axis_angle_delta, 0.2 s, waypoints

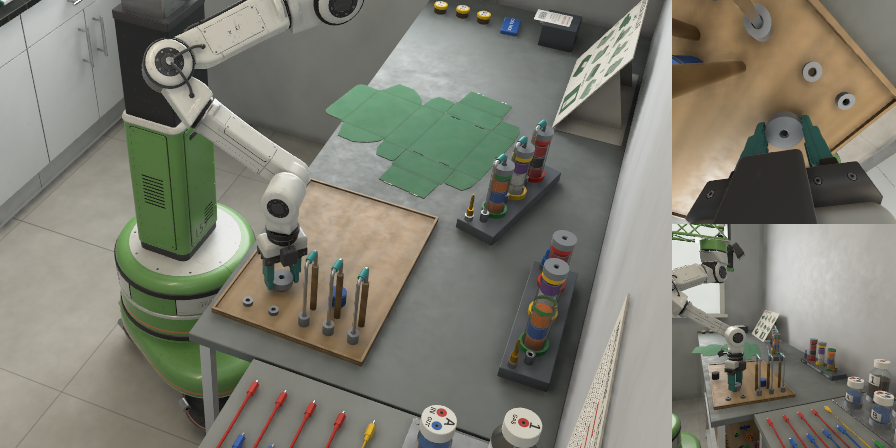R 385 -337 832, 0 0 -100, -67 -74 0, 48. Base. Camera 936 -1534 2121, -26 71 -65, 92 39 6

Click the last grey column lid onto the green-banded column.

position: 0.0 0.0 0.3; rotation: -0.10 0.05 0.99 0.5; gripper: 3.0
base: 0.0 0.0 0.0
